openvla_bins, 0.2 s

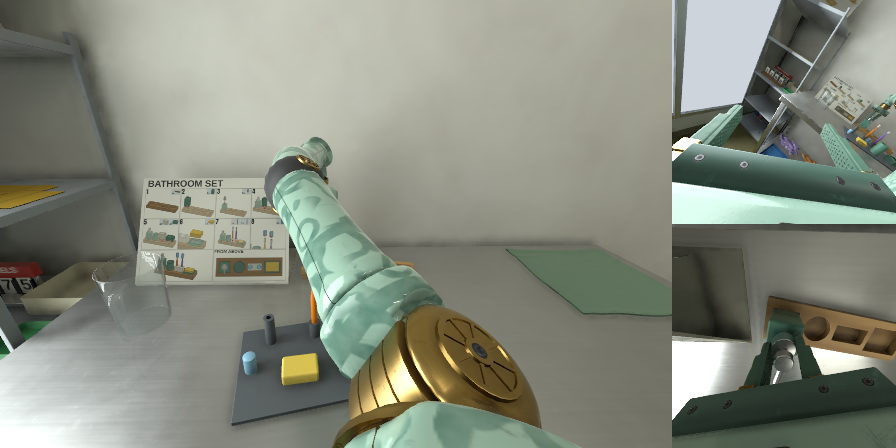R -53 22 762, 1 93 38, 96 -10 24, 31. L -363 382 -261, -54 -21 81, 79 -46 41, 110. Base. Head -75 23. Camera 446, 0 -92 -38

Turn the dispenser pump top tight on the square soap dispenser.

129 128 129 129 187 150 49 128 128 128 128 128 128 255 128 128 128 128 128
